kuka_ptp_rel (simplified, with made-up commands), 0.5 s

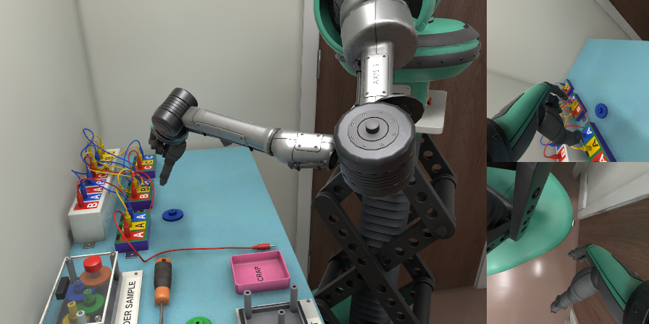R joints -3 21 -68 34 20 -20 51, -22 -271 450, -68 -6 -73, 73 -6 -68, 96, tips 15 -12 123, 21 106 124, 4 106 125, -13 107 122, -28 104 102. L joints -29 52 22 119 -92 53 108, 391 324 948, 40 1 -92, -40 90 -17, 48, tips 15 -4 123, 15 -90 124, 6 -43 74, -10 -40 66, -21 -39 60. Torso joints 349. Base. Camera -104 953 1319, 40 -81 -42, -90 -43 -3

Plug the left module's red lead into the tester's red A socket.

R: PTP_REL {A1 0.19, A2 -0.42, A3 -0.14, A4 -0.86, A5 0.46, A6 0.37, A7 -0.41}
L: PTP_REL {A1 -13.40, A2 -7.90, A3 7.84, A4 -1.38, A5 11.53, A6 18.55, A7 2.28}
L: GRIP(47.6)
L: SET_thumb({thumb_x 0.3, thumb_y -0.1, thumb_z 0.1})
SET_torso({t1 0.9})
